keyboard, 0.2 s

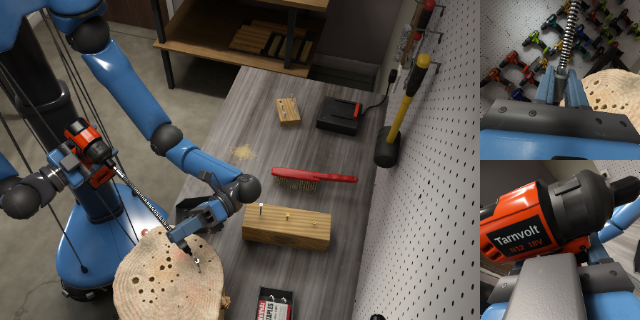R -348 791 645, 65 1 76, 64 53 -55, 66. L -167 887 440, -76 -12 -64, -46 79 39, 21. Base. Camera 1214, -1 80 60, 100 2 0

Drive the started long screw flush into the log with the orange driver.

R> d11 r5 s10 l1 x2 L> d5 r7 s4 i4 j5 x21
